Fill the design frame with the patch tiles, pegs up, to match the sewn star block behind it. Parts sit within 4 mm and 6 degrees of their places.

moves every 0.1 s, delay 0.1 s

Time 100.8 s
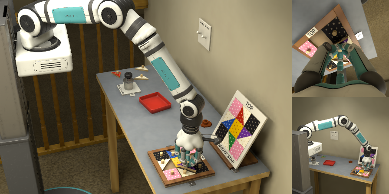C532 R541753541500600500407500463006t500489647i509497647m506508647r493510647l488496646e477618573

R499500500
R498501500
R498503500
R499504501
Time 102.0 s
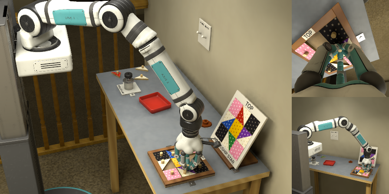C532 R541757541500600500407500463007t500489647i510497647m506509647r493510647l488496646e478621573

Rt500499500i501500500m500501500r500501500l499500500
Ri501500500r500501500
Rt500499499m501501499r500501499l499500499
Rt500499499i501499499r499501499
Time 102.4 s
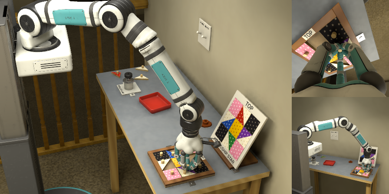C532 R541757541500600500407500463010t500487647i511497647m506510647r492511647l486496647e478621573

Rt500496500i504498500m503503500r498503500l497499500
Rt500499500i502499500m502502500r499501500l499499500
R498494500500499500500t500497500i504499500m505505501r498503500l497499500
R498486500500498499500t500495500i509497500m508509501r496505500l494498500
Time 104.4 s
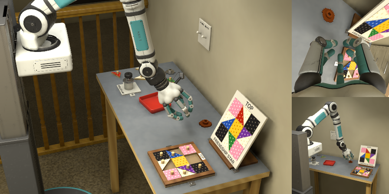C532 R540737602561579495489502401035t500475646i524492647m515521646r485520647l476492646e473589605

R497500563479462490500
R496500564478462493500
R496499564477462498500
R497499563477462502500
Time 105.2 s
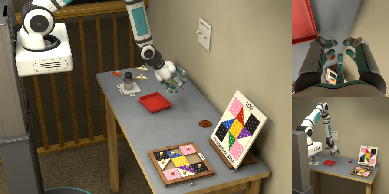C532 R537737658555582518581453465035t500475646i524492647m515521646r485520647l476492646e471590634

R497498552488479513500
R496498550491484514500
R496498546492486514500
R495499544491485512500
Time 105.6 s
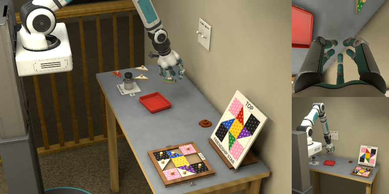C532 R536737680532593516594467499035t500475646i524492647m515521646r485520647l476492646e467591644

R495500541491483510500
R496502537492482509500
R497504534493482508500
R497506532494483507500
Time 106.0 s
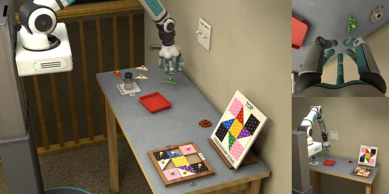C532 R534738696517598510595481524035t500475646i524492647m515521646r485520647l476492646e467599654

R497508529495485506500
R497511527496486505500
R497514522496487505500
R498516516497489504500
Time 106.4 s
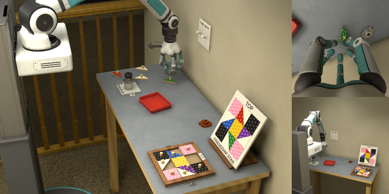C532 R532743711504600503587495549035t500475646i524492647m515521646r485520647l476492646e468611662

R499516510498492502500
R499516505499494501500
R499512501
R499508499500499501500
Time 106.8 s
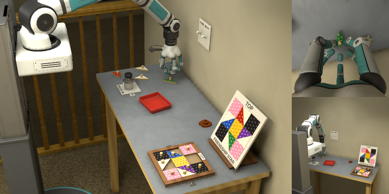C532 R532750715500600500581500559035t500475646i524492647m515521646r485520647l476492646e469623665

hold
R499501498
hold
hold
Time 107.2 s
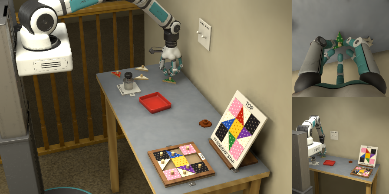C532 R532752715500600500580500559035t500475646i524492647m515521646r485520647l476492646e469625666

hold
hold
R500498498
R500498497
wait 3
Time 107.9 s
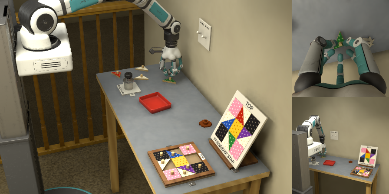C532 R532752715500600500581500559035t500475646i524492647m515521646r485520647l476492646e469625665

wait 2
R499506499t500503500i496501500m498498500r502497500l503501500
R499513499t500505500i495502500m497497500r503496500l504501500
R499516499i495502500r503496500l504501500
R500513500t500505500i494502500m498497500r503496500l505501500
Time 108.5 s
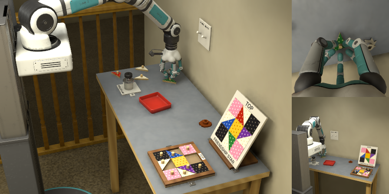C532 R532756715500600500581501559029t500478647i521493647m514519646r487518647l479493647e470628666

R499508499t500505500i494502500m498496500r503496500l505502500
R499503499t500505500i494502500m498496500r503496500l505502500
Rt500505500i494502499m497496500r503495500l505502500
Rt500505500i494502499m497496500r503495500l505502500
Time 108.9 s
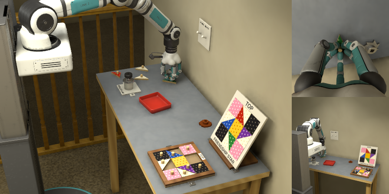C532 R532759715500600500581500559019t500484647i515495647m511515646r490513647l484495647e470632666

Rt500505500i494502500m497496500r504495500l505502500
Rt500505500i495501500m497496500r504495500l505502500
Rt500500499i500500499m497496500r501499499l501500499
Rt500500499m497496500
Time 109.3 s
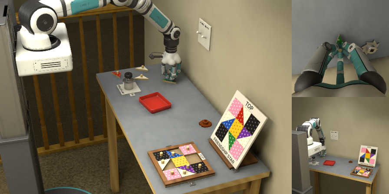C532 R532759715500600500581500559010t500488648i511497648m508511647r492510649l487496648e470632666

Rm497495500
Ri497501499m499498499r502497499l502501499
Rt500506497i492503496m496495496r506493496l508503496
Rt500510495i486504493m493490492r509488492l514505493
Rt500512493i484505490m491487490r511486489l517506490
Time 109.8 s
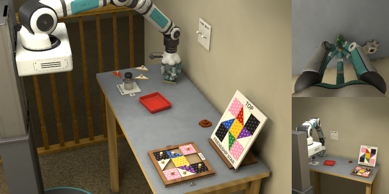C532 R532759715500600500581500559009t500487647i511497647m507509647r493510647l487496647e470632666

Rm491488490
hold
R499497499t500510494r509486490l515505491
R499490499
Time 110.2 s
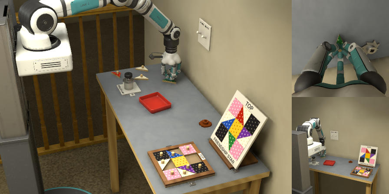C532 R532759715500600500581500559006t500488646i510497646m506508646r494509647l489496647e470632666

R499481498
R500472492500503500500
R502467484500506500500
R504469468500509500500
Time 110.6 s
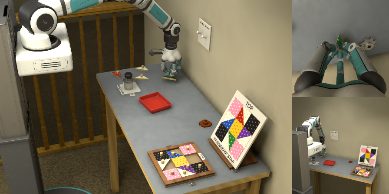C532 R532752714500600500582500558006t500488646i510497646m506508646r493509647l489496647e469625665

R506474453500511500500
R508482440500514500500
R508489435500516500500i484504490m491489491
R507495432500517500500
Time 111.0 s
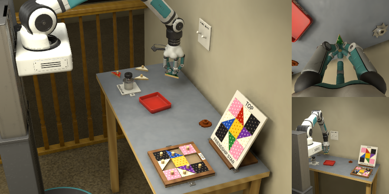C532 R535741695500600500590500544006t500488646i510497646m506508646r493509647l489496647e471609656

R507497432500518500500
R505499432499519500500
R504499432499519500500
R503499432500520500500
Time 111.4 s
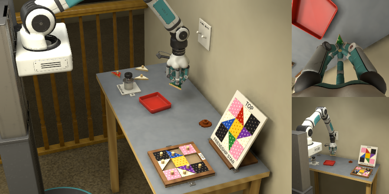C532 R538740666500600500598500518006t500488646i510497646m506508646r493509647l489496647e475601641

R501499432500521500500
R499499432499521500500
R498499432499521500500
R496499432500521500500
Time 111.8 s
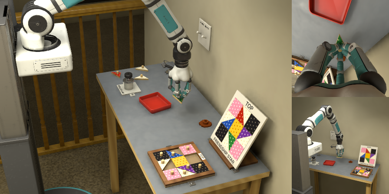C532 R539740637500600500599500487006t500488646i510497646m506508646r493509647l489496647e477597625

R494499432500521500500
R492499432499520500500
R491499433499520500500
R489499433500520500500
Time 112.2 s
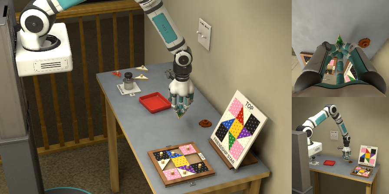C532 R538740607500600500590500457006t500488646i510497646m506508646r493509647l489496647e477595609

R488499433500519500500i483503489l515504490
R487499434499518500500
R485500434499518500500
R484502435499516500500
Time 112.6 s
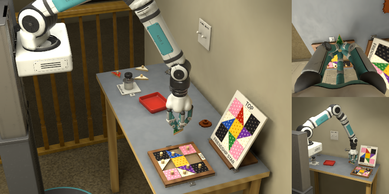C532 R533740578500600500574500433006t500488646i510497646m506508646r493509647l488496646e475595593

R484506437500515500500
R486513445500512500500
R488519456499510500500
R493521474499507500500
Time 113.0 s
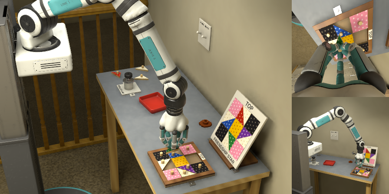C532 R527744551500600501557501418006t500488646i510497646m506508646r493509647l488496646e472599577

R497520489499504500500
R499514498m492489492r508486490l515505491
R498508500
R498503501
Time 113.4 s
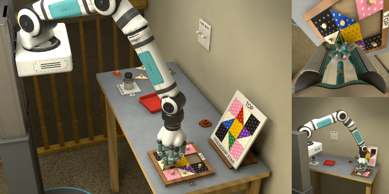C532 R525752544500600500551500414006t500488646i510497646m506508646r493509647l488496646e473607572

R499500501
hold
hold
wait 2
R499499501
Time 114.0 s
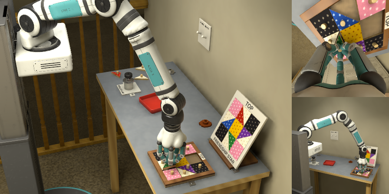C532 R525753544500600500551500414006t500488646i510497646m506508646r493509647l488496646e473607572

R499499502
hold
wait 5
R499500501
R499501502500501500500i483503489m492490493r509487491
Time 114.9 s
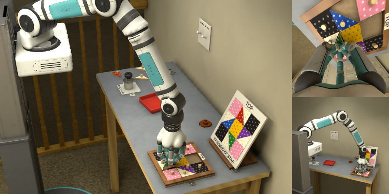C532 R525753544500600500551500414006t500488646i510497646m506508646r493509647l488496646e473607572

R499503502
R499504501
R499505501
R499505501
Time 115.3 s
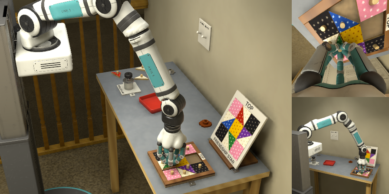C532 R525755544500600500550500413006t500488646i510497646m506508646r493509647l488496646e474609572

R498504501
R499502500
R499500500
hold
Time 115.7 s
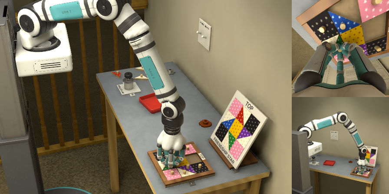C532 R525757544500600500550500413006t500488646i510497646m506508646r493509647l488496646e474610572

hold
R499499501t500505498i491502495m496495497r504493496l508502496
R499500501t500501500i499500500m500499500r500499500l501500500
Rt500499500i501500500m500501500r500501500l499500500
Rm500501499
Rt500499499i500500499m500501499r500501499l499500499
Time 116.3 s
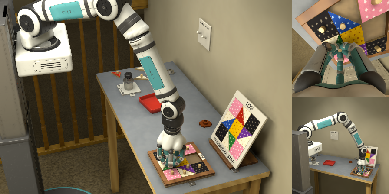C532 R525757545500600500550500413008t500487647i511496647m507509647r493509647l487496647e474610572

Ri501499499m501501499r499501499
Rt500497499i503499499m502502499r498503499l497499499
Rm501502500
R499495500t500497500i504499500m502503500r497503500l497499500
R499487500t500494501i506498501m504506501r496505501l495498501
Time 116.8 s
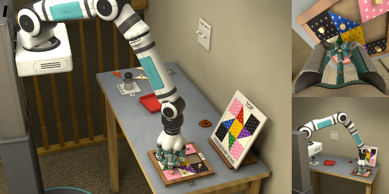C532 R525757545500600500550500413014t500484646i514496646m508511646r491512646l485495646e474611572

R499478503499498498500t500491501i509497501m506508501r495507501l492498501
R499471508498495497500r496507500
R501469518497493495500t500496500i506498500m504505500
R503470530496491493500i503499500l498499500
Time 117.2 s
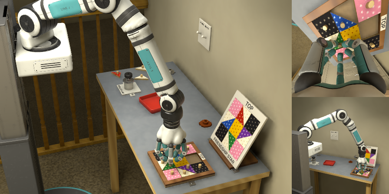C532 R525749546502600499553498415030t500476647i521493646m513518647r486518647l478493647e472603574

R504475541496489490500m501501500
R505482549495487488500
R505488554494486487500
R505492558494485485500
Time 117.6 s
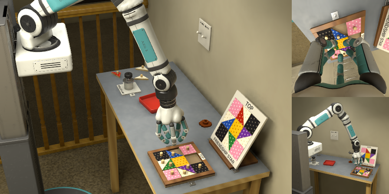C532 R528739562517598493565484425035t500475646i524492646m515521647r485521646l476492647e469589585

R504496559495485484500
R502499559495485483500
R502500560495484483500
R501500561496481483500
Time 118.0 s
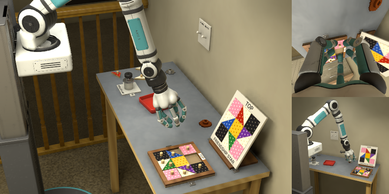C532 R530737587541591491573462443035t500475646i524492646m515521647r485521646l476492647e469585599

R499500562496480483500
R497500562495479484500
R495501563495479487500
R494501563495478490500
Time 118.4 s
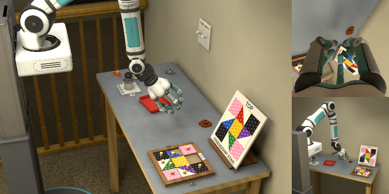C532 R531737614563578500574440469035t500475646i524492646m515521647r485521646l476492647e473588613

R492500563495478494500
R489499562495479499500
R487498562494479503500
R485498561492478508500
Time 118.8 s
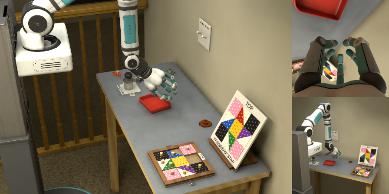C532 R528737643567572515574432498035t500475646i524492646m515521647r485521646l476492647e472590629

R483498560491479511500
R481499559490480513500
R480498557490481514500
R479498553490482514500
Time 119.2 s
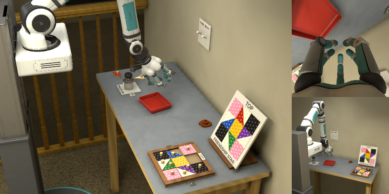C532 R520737670550584523578445530035t500475646i524492646m515521647r485521646l476492647e464586643

R479498551490483514500
R478499552490485514500
R477500552490486513500
R475502551489486512500
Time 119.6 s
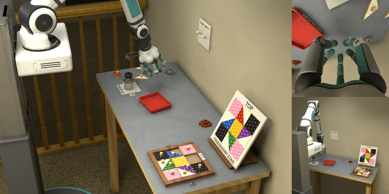C532 R511737690528594520576465555035t500475646i524492646m515521647r485521646l476492647e458586654

R475505547490486511500
R477509544492488510500
R480515537493490508500
R485519527495491505500
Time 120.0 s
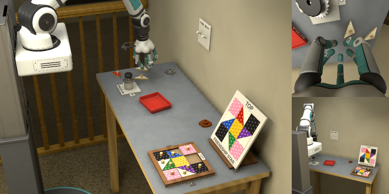C532 R499740714507600507566490574035t500475646i524492646m515521647r485521646l476492647e454594667

R490520517497494503500
R494519508498496502500
R497515502499497502500
R499509500
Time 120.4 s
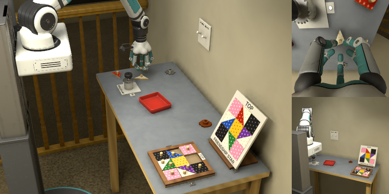C532 R495749723501600500559499581035t500475646i524492646m515521647r485521646l476492647e453605674

R500504499
hold
hold
hold
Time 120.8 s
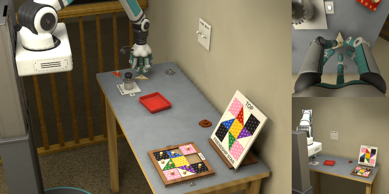C532 R494752723500600500557500582035t500475646i524492646m515521647r485521646l476492647e454608675

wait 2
R500499497
hold
R499499498
hold
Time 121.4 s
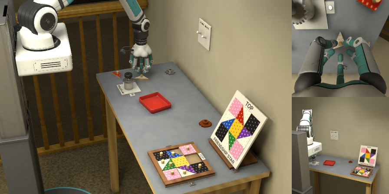C532 R495752722500600500557500582035t500475646i524492646m515521647r485521646l476492647e454608675

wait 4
R499506499t500503500i497501500m498497500r502497500l503501500
R499513499t500505500i496501500m497496500r502496500l505502500
R500515499i496501500m497496500r503496500
R500513499t500505500i495502500m497496500r503496500l505502500
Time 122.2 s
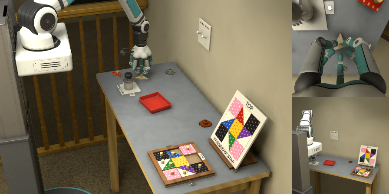C532 R494755722500600500557500582030t500477647i522493647m514519647r486519647l478493647e455610675

R499508498t500505500i495502500m497496500r503496500l505502500
R499503499t500505500i495502500m497496500r503496500l505502500
Rt500505500i495502500m497495500r503496500l506502500
Rt500505500i495502500m497495500r503496500l506502500
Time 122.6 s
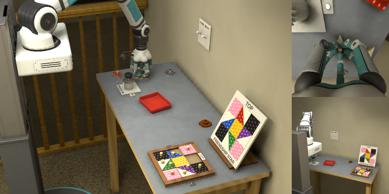C532 R495759723500600500557500582019t500483647i517495647m510514647r489515647l484495647e455614676

Rt500505500i495502500m496495500r503496500l506502500
Rt500505500i494501500m496495499r503495500l506502499
Rt500501500i494502500m499499499r503495500l502500499
Rt500502499i497501499m498497498r501498499l504501498
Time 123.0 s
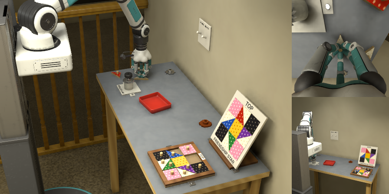C532 R495759723500600500557500582010t500488647i513496648m508510648r492511647l488497648e455614676

R499498499t500506497i492503495m494492495r505494495l510503495
R499491498t500510494i487504490m491487491r508489491l516505491
R500481497500501500500t500512492i483505488m489485489r510486489l518506488
R504471492500504500500t500512493i484505489r509487490
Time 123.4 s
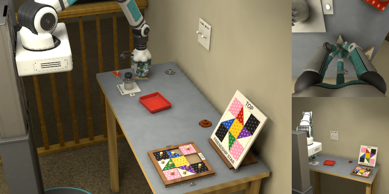C532 R494758722500600500557500582008t500489647i511497647m507510647r493510647l489497648e455613676

R509466484500508500500t500511494l517505489
R520468469500511500500
R528475454500514500500m489486490
R532484446500516500500
